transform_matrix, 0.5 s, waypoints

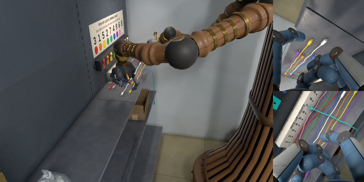R 710 -213 1140, 66 -32 -68, -67 18 -72, 0, tips 0 20 146, 20 0 179, 0 -23 105, -20 0 179. L 760 150 1084, 12 -35 -93, 24 92 -31, 0, tips 0 -20 142, 54 0 179, 0 22 99, -54 0 179. Base. Camera 398 1190 1641, 24 -84 -48, -97 -24 -5
right matrix: -0.355 -0.667 0.655 0.710 -0.930 0.178 -0.322 -0.213 0.098 -0.724 -0.683 1.140; gripper: 0.000; thumb: 0.000 0.020 0.146; index: 0.020 0.000 0.179; middle: 0.000 -0.023 0.105; ring: -0.020 0.000 0.179
left matrix: -0.964 0.240 0.116 0.760 0.187 0.919 -0.346 0.150 -0.190 -0.312 -0.931 1.084; gripper: 0.000; thumb: 0.000 -0.020 0.142; index: 0.054 0.000 0.179; middle: 0.000 0.022 0.099; ring: -0.054 0.000 0.179
base: 0.000 0.000 0.000

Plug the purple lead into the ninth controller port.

right matrix: -0.364 -0.664 0.653 0.708 -0.926 0.180 -0.333 -0.212 0.104 -0.726 -0.680 1.141; thumb: 0.000 0.022 0.144; index: 0.020 -0.001 0.179; ring: -0.019 0.000 0.179
left matrix: -0.981 0.094 0.168 0.742 0.036 0.947 -0.319 0.036 -0.189 -0.307 -0.933 1.072; thumb: 0.000 -0.023 0.139; index: 0.055 0.000 0.179; middle: 0.000 0.022 0.100; ring: -0.055 0.000 0.179
base: 0.000 0.000 0.001
